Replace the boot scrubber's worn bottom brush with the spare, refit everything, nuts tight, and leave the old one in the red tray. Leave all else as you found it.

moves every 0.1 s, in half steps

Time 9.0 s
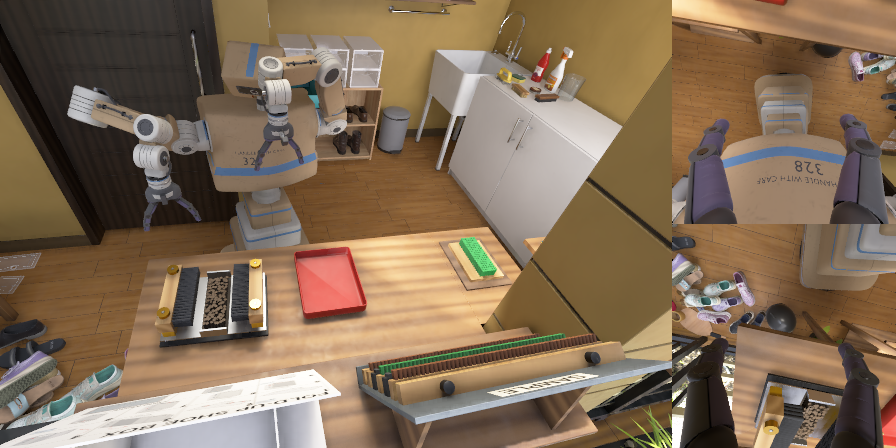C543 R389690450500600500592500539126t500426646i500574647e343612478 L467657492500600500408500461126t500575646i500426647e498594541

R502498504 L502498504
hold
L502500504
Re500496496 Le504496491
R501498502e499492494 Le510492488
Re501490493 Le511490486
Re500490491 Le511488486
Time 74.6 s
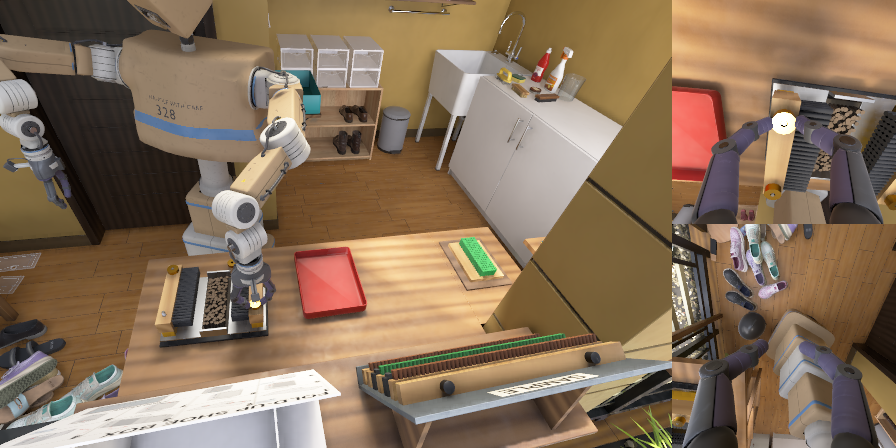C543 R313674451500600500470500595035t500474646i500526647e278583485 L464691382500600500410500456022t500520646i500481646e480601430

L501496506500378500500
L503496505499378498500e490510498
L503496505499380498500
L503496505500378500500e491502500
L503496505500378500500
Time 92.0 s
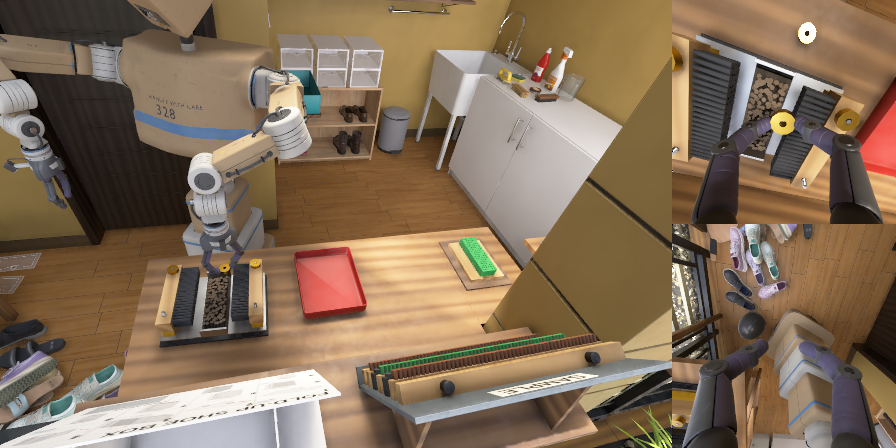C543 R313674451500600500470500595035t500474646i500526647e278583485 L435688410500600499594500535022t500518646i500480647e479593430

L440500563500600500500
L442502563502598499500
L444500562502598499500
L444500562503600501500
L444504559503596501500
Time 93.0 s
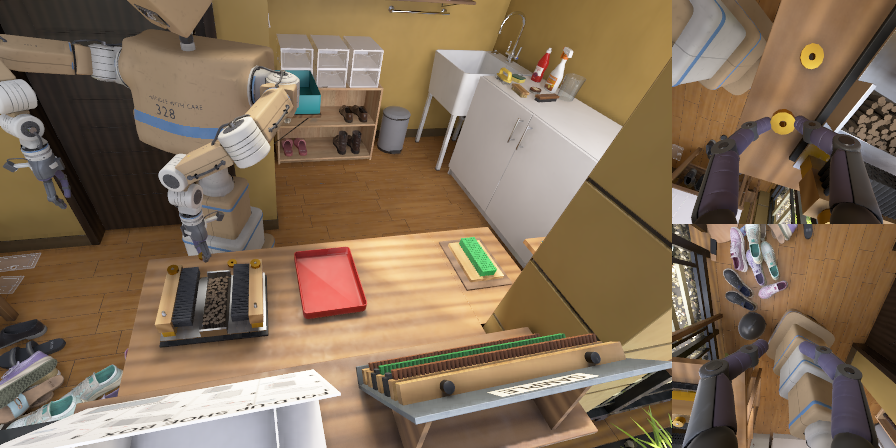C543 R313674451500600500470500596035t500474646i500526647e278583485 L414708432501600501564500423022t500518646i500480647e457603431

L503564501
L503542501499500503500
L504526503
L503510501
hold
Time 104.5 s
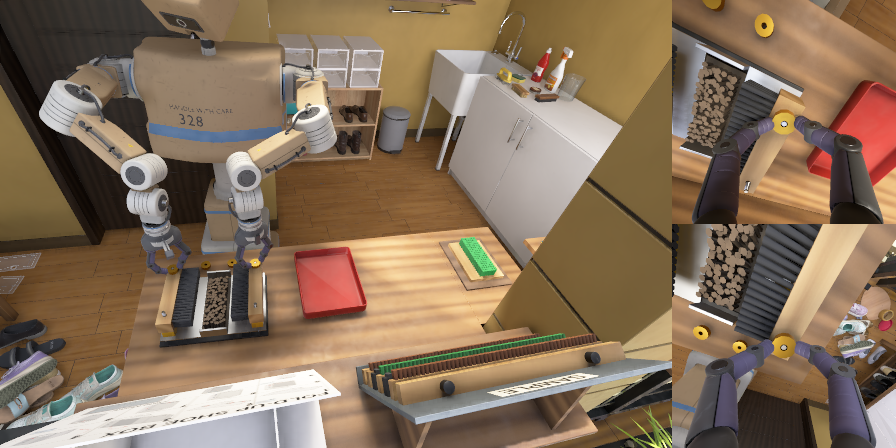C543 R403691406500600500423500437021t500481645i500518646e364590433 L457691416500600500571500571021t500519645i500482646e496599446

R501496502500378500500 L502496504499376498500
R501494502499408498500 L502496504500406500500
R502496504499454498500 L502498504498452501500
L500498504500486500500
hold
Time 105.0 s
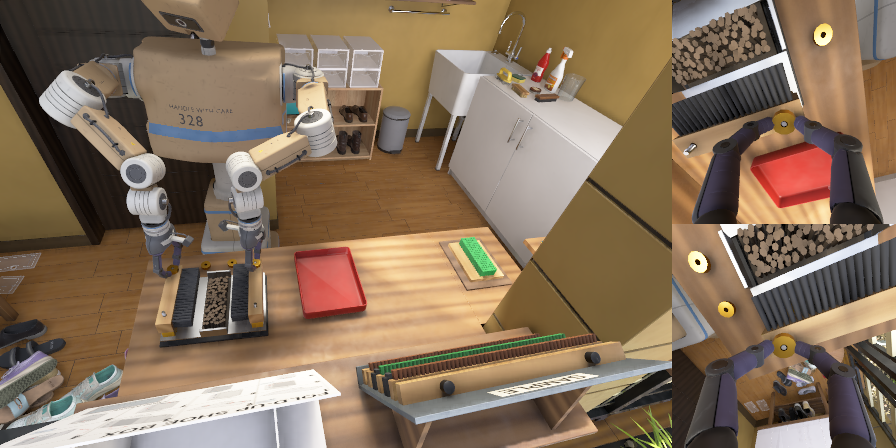C543 R403691406500600499477499403021t500481645i500518646e366586434 L458691416500600500512500599021t500519645i500482646e496601447

hold
R502496504500504500500t500515494i500477490 L502496504500504500500t500485494i500523490
R502496504500506500500t500501500i500499500 L502496504500506500500t500501500i500501500
R502496504502510499500t500498500i500502500 L502496504500510500500t500502500i500498500
R501496502502522499500t500496500i500503500 L502498504500520500500t500504500i500497500e493488499
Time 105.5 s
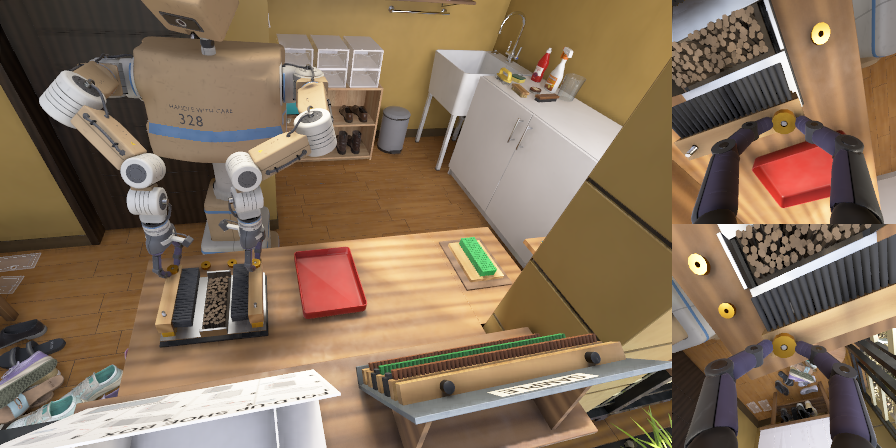C543 R403691406500600500474500403025t500479646i500521647e366586434 L458691416500600500516500599025t500521646i500479647e496601447

R501498502500560500500 L500498504500558500500
R499498503500600500500 L499496503500598500500i500499500
R497498504500618500500t500501500 L499496503500618500500t500499500
R497498504500620500500 L499498503500620500500
R497498504501622502500t500501500i500501500 L499498503500622500500t500499500i500499500e485476501
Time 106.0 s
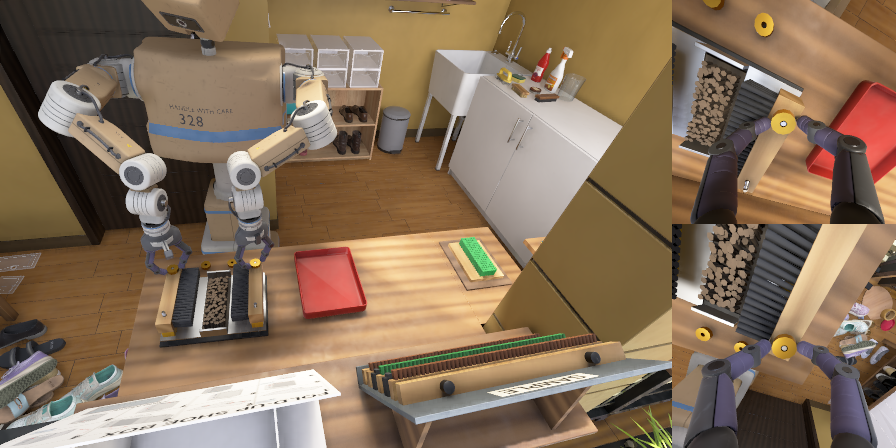C543 R403691406501600500410501456029t500477645i500523647e363592432 L458691416500600500584500554029t500523645i500477647e495596447

R499496503501620502500t500499500 L499496503500620500500t500501501
R500496504500624500500 L501496502500624500500
R499498503498622501500 L501496502500622500500t500501500
R499498503500622500500 L499496503502622499500
R499498503500622500500t500499501e502516499 L499496503500624500500t500501500e491498500
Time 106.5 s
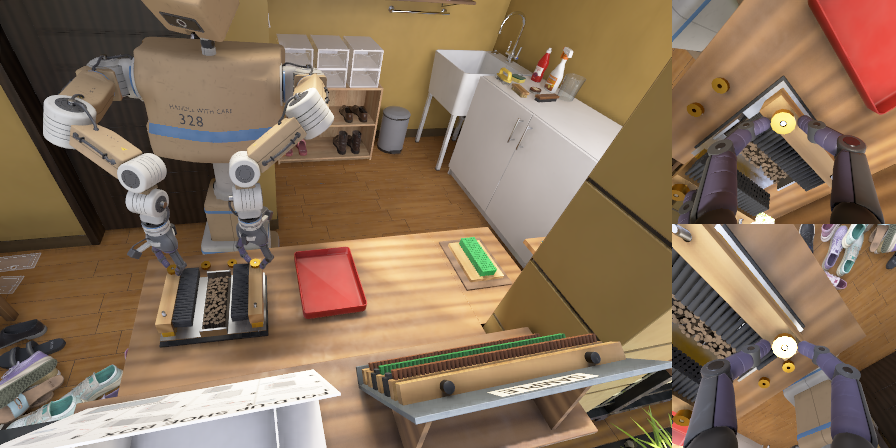C543 R403691406500600500422500562031t500476645i500524647e360599431 L458691416500600500585500447031t500524646i500476647e491589447

R497498504500620500500e507504501 L499498503500620500500e500510500
R500498504500622500500e507500501 L502498504500622500500e502512499
R500498504500620500500e504502500 L502498504500620500500
R499496503500624500500e507504501 L501498502500624500500e494500501
R499496503500624500500e507504501 L499496503500624500500e496504500
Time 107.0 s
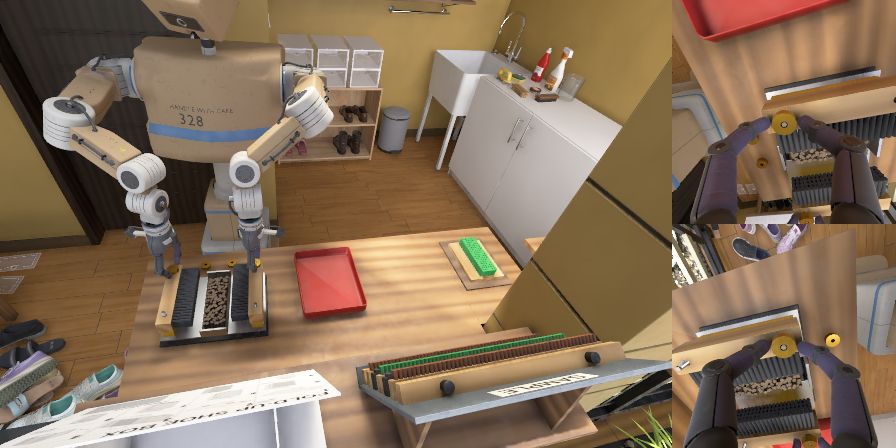C543 R403691406500600500532500595032t500475646i500524647e360599431 L458691416500600500479500402032t500525646i500476647e492589447

R499498503500622500500e507500501 L499498503500622500500e497506499
R500498504500624500500e507500501 L499498503500622500500e497506499
R500496504500622500500e505504502 L502498504500622500500e497506499
R499496503500622500500e505504502 L502496504500622500500e497506499
R499498503500620500500e505502502 L499496503500620500500e497504499
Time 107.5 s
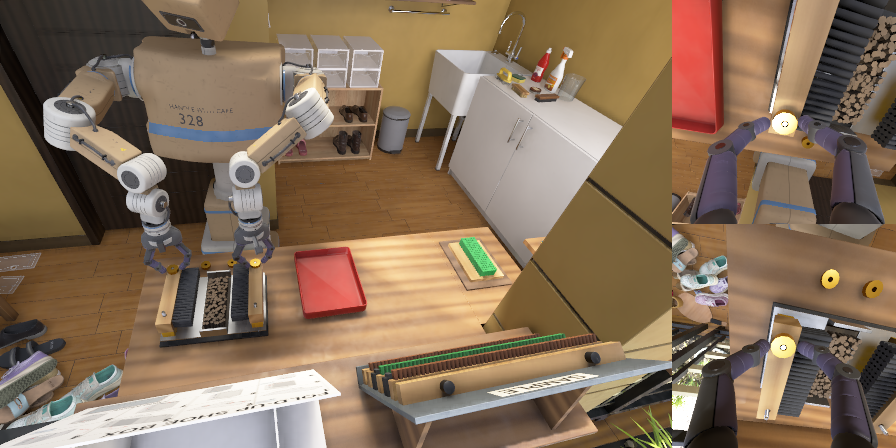C543 R403691406500600500597500522032t500475646i500524647e360599431 L458691416500600500406500466032t500525646i500476647e492590447

R499498503500620500500e507498501 L499498503500620500500
R499498503500622500500 L499498503500622500500e496500500
R499496503500622500500e505504502 L501496502500622500500
R497498504500612500500e504498500 L501496502500612500500
R499498503500572500500 L499496503500572500500
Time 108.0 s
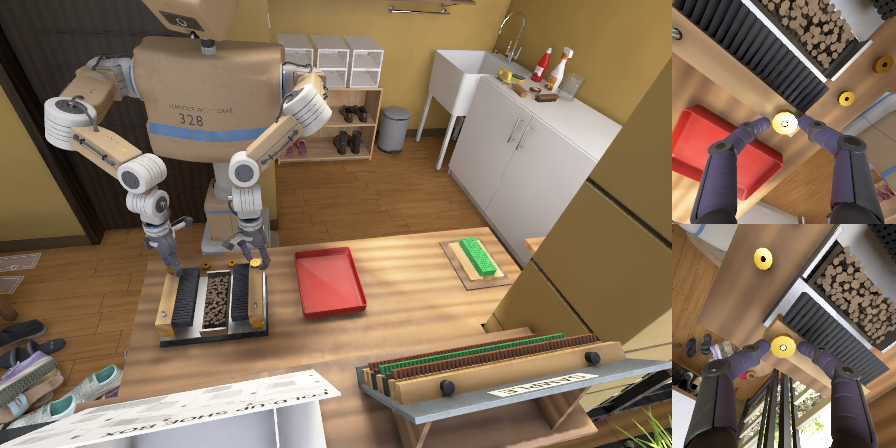C543 R403691406500600500565500424032t500475646i500524647e361599432 L458691416500600500426500568032t500525646i500476647e490587447

R500498504500528500500 L500498504500528500500
hold
L501498502500500500500
hold
hold
Rt500506500i500495500 Lt500495500i500506500
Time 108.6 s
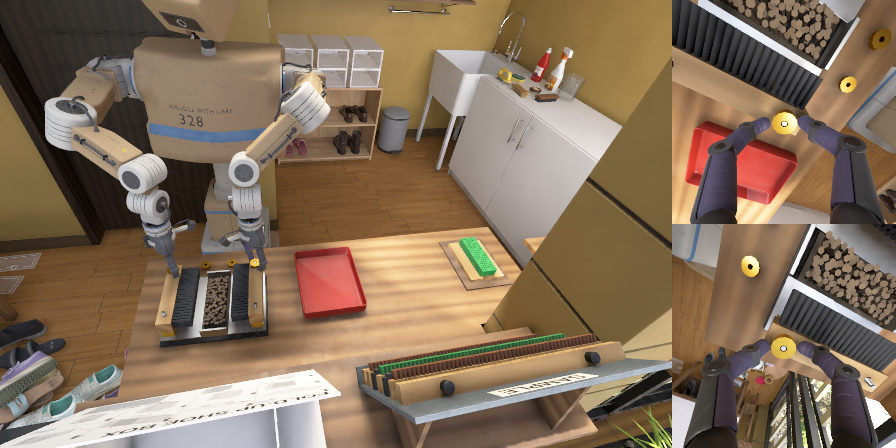C543 R403691406500600500556500417031t500476646i500524647e361599431 L458691416500600500436500577032t500525646i500476647e489586448

R497498504499498498500 L500498504500498500500
R497498504499496498500t500506500i500495500 L500498504500494500500t500495500i500506500
R499496503500492500500t500502499i500498499 L499496503500490500500t500499499i500503499
R501496502500486500500t500506498i500491497 L501496502500486500500t500494498i500510496
R499498503500472500500t500511496i500483494 L501498502500474500500t500489496i500517493
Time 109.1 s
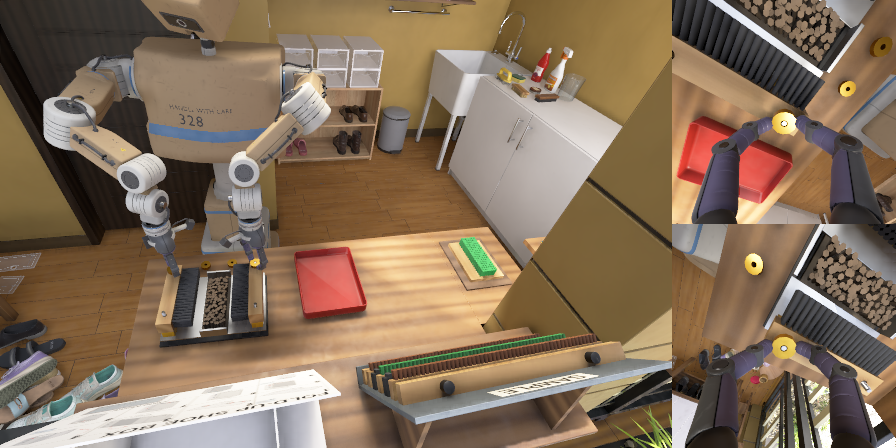C543 R403691406500600500562500422023t500480646i500520647e360599431 L458691416500600500429500571023t500521646i500481647e490587447

R499496503500436500500t500515494i500480492 L499498503500436500500t500486495i500520492
R499496503500400500500 L499496503498400501500
R499496503500384500500i500480492e516476505 L500496504498384501500
R501496502500380500500 L499496503500380500500i500520492
R501496502500378500500 L499496503500378500500
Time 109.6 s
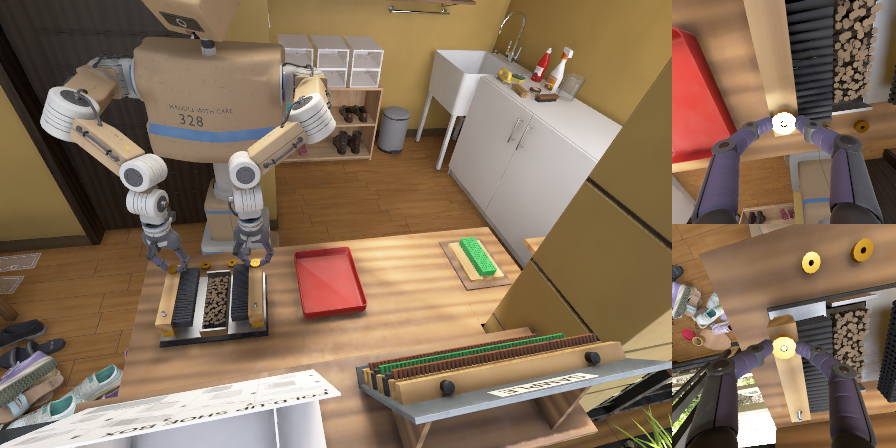C543 R403691406500600501600500505022t500480646i500519646e362594432 L458691416500600500401500483022t500520646i500481646e493592447

R499496503499380498500 L499496503500380500500
R499496503499380498500e505490502 L499496503500380500500
R499496503500378500500 L499496503499378498500
R501496502500380500500e507500501 L499496503499380498500e499516498
R501496502500380500500e502508499 L500496504500380500500e498506501
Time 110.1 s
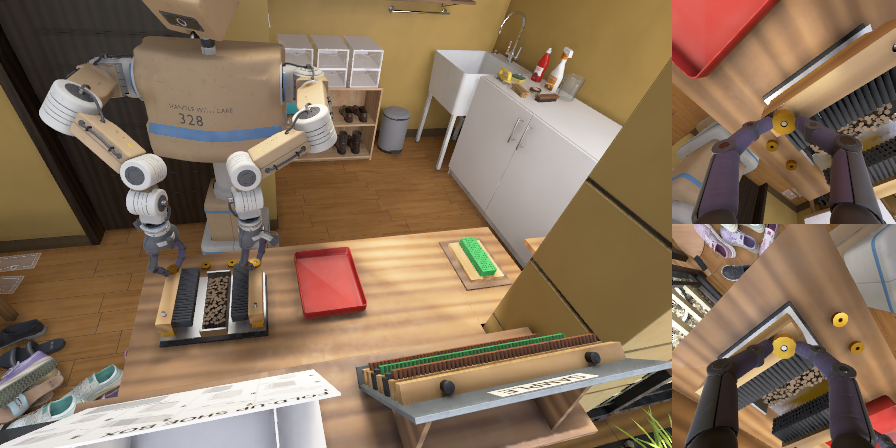C543 R403691406500600501540500592022t500481646i500519646e364591433 L458691416500600500471500404022t500520646i500481646e496598446

R499496503499380498500e500508500 L502496504500380500500e497504499
R500496504499378498500e502504499 L501496502500378500500e496498502
R500496504498376501500e504504500 L499496503500376500500
R502496504498376501500 L500496504499378498500e493502499
R502496504500380500500e505502502 L502496504500380500500e493496499
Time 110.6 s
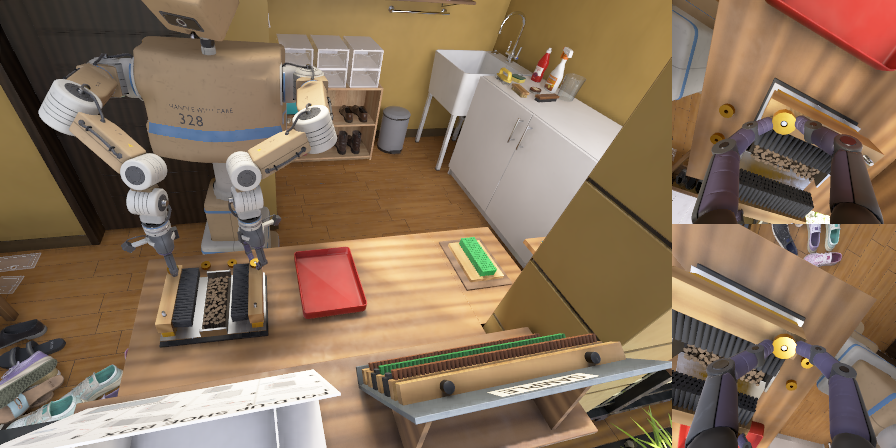C543 R403691406500600500435500576022t500481646i500519646e364590433 L458691416500600500572500431022t500520646i500481646e496599446

R500496504500380500500e500508500 L502496504500380500500e493498499
R500496504500380500500e500508500 L502496504500378500500e495502498
R500496504500378500500e502506499 L500496504498378501500e500502500
R500496504500378500500 L500496504498378501500e499502498
R500496504500378500500e505500502 L502496504500378500500e496504497
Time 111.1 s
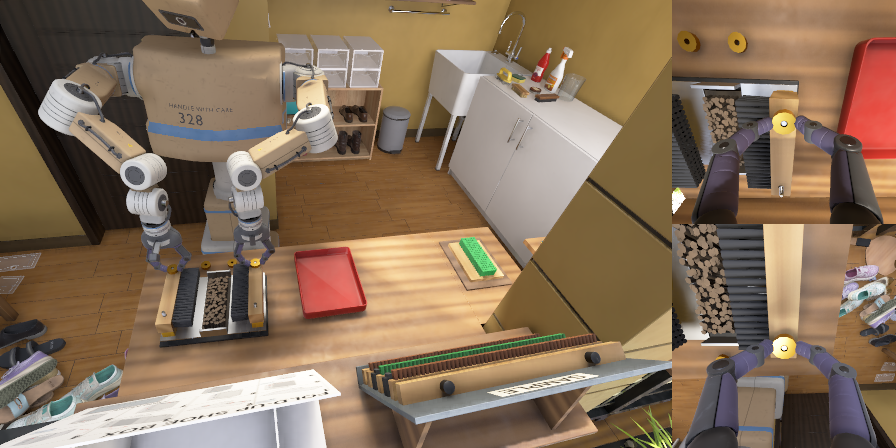C543 R403691406500600500403500476022t500481646i500519646e364590433 L458691416500600500594500535022t500520646i500481646e496598447

R499496503500380500500e502510499 L500496504500380500500e496500500
R499496503500380500500 L500496504500380500500e497506499
R499496503500380500500 L501496502500380500500e495500498
R499496503500386500500 L500496504500386500500
R499496503500428500500 L500496504500428500500
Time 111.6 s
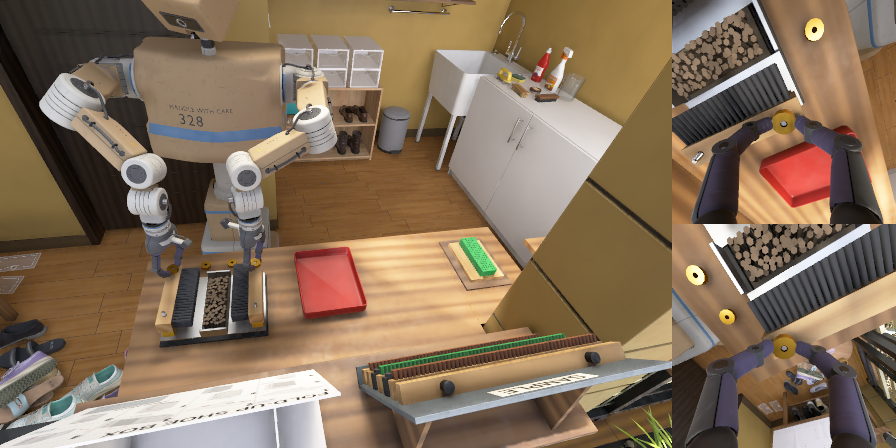C543 R403691406500600500472500404022t500481646i500519646e366588434 L458691416500600500517500599022t500520646i500481646e496599447

L500496504500472500500
hold
hold
R499496503500502500500t500510497i500485495 L500496504500504500500t500491497i500515495
R499496503500504500500t500504499i500495499 L500496504500506500500t500497499i500505499
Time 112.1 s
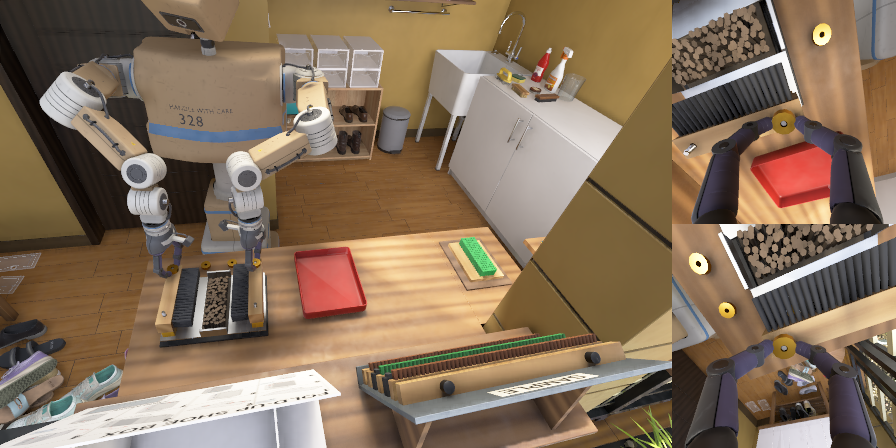C543 R403691406500600500476500403022t500480646i500519646e366587434 L458691416500600500513500599023t500520646i500481647e496600447

R499496503500510500500t500499500i500501500 L499496503500510500500t500501500i500499500
R499496503500522500500t500497500i500503500 L499498503500522500500t500503500i500497500
R499498503500560500500t500497500i500503500 L499498503500560500500t500504500
R499498503500598500500 L499498503500598500500i500498500e488476499
R497498504500618500500 L501496502500618500500t500501500
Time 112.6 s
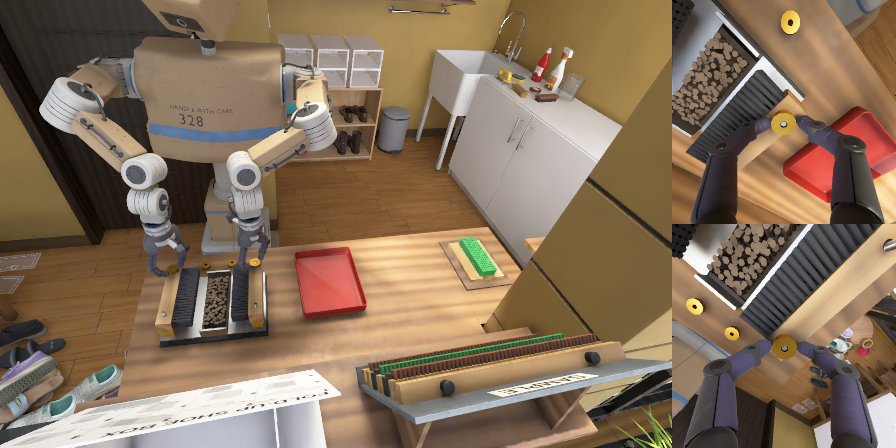C543 R403691406500600500430500429030t500477646i500523647e364590433 L458691416500600500562500579031t500524646i500477647e495597447

R497498504500620500500 L501496502500620500500
R499498503500622500500t500499500 L500496504500622500500
R499498503500622500500i500501500 L499496503500622500500i500499500e483474502
R499496503500620500500 L499498503500620500500t500501500
R499496503498622501500 L501498502500622500500e489488501
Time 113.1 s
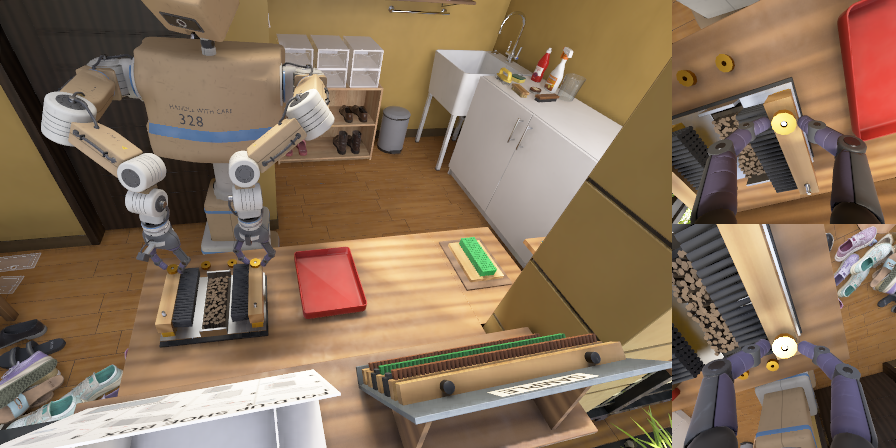C543 R403691406500600500405500533032t500476646i500524647e361597432 L458691416500600500598500478032t500524646i500476647e492590447

R498498505501624502500 L501496502500624500500e493502499
R500498504500620500500e503510501 L499498503502620499500
R501498502500620500500e505502502 L500498504500620500500e493504499
R499498503500622500500e507500501 L499496503500622500500e500506500
R500498504500624500500e507502501 L502498504500624500500e500508500
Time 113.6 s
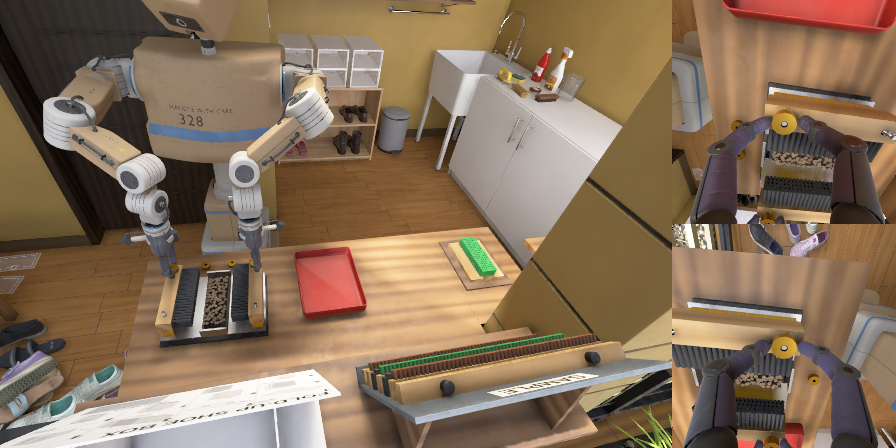C543 R403691406500600500488500599032t500476646i500524647e360599431 L458691416500600500523500403032t500525646i500476647e492589447

R500496504500624500500e505502502 L501496502500624500500e496502500
R499496503500620500500e507502501 L499498503500620500500e496504500
R499498503500620500500e507502501 L499498503500620500500e496504500
R499498503500620500500e507502501 L499498503500620500500e500504500
R499496503500624500500e505502502 L501496502500624500500e497506499
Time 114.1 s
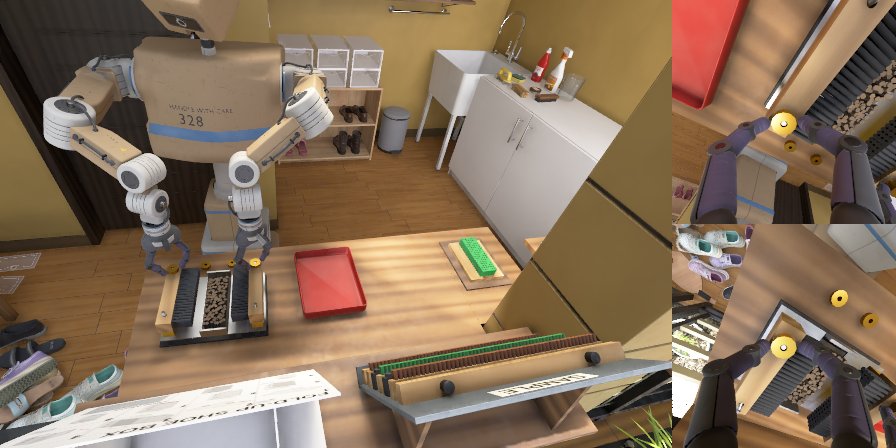C543 R403691406500600500584500555032t500476646i500524647e360599431 L458691416500600500423500436032t500525646i500476647e492589447

R499496503500622500500e504502500 L502496504500622500500e497502499
R500498504500624500500e504502500 L500498504500624500500e497502499
R500498504500622500500e504504500 L499498503500622500500e493502499
R499498503500624500500e504504500 L499498503500624500500e497504499
R497496504500622500500e504500498 L501496502500622500500
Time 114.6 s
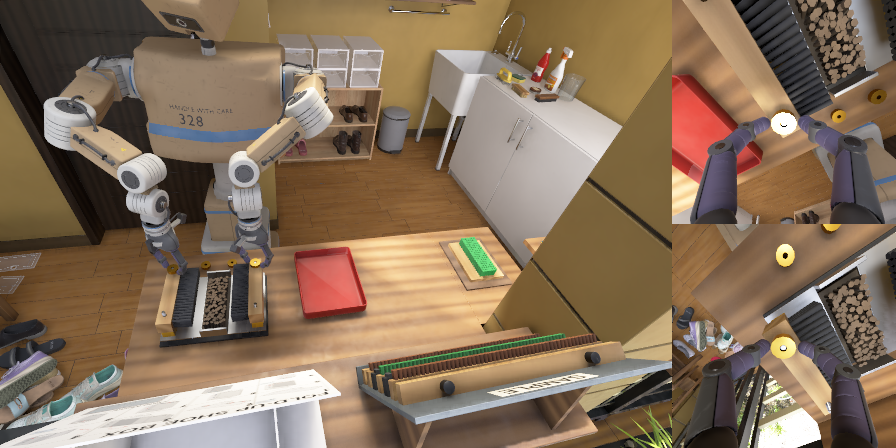C543 R403691406500600500585500447032t500476646i500524647e360599431 L458691416500600500410500543032t500525646i500476647e491589447

R499496503500614500500e503502501 L501496502500614500500e491492500
R499496503500572500500 L499496503500572500500
hold
hold
R499498503
Rt500506500i500494500 Lt500495500i500506499
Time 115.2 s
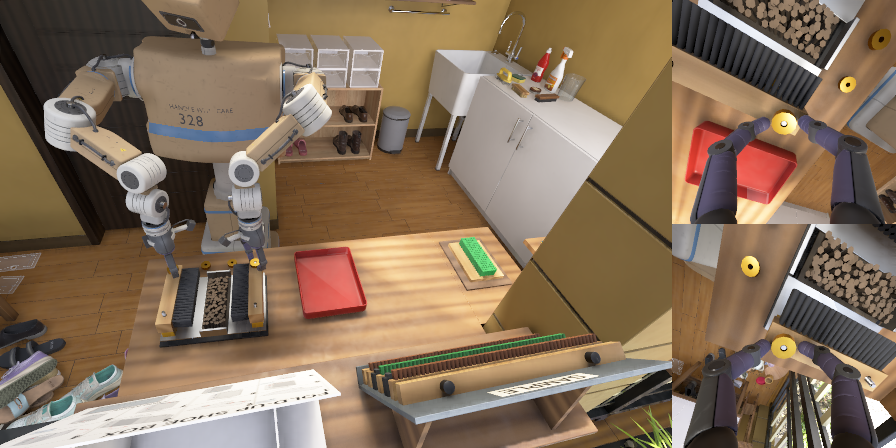C543 R403691406500600500555500417031t500476646i500524647e360600431 L458691416500600500436500576032t500525646i500476647e490588447

hold
R499498503500498500500t500506500i500494500 L501498502500498500500t500495500i500506500
R499498503500494500500t500502499i500498499 L501498502500494500500t500499500i500501500
R499498503500492500500t500507497i500491496 L499498503500492500500t500495498i500508497
R499498503500486500500t500512496i500484494 L499498503500486500500t500490496i500515494
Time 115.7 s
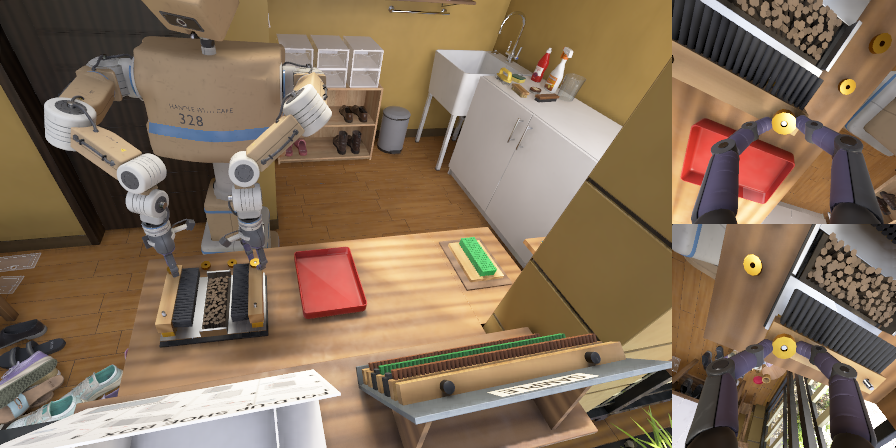C543 R403691406500600500559500419023t500480646i500520646e360600431 L458691416500600500432500573024t500521646i500480646e490588447

R499496503500472500500t500515494i500479492 L499496503500472500500t500487495i500519492
R499496503499436498500e506480504 L501496502500436500500
R499496503499402498500i500481493 L501496502498402501500i500519493
R499496503500382500500 L500496504498382501500
R501496502500380500500 L500496504500380500500
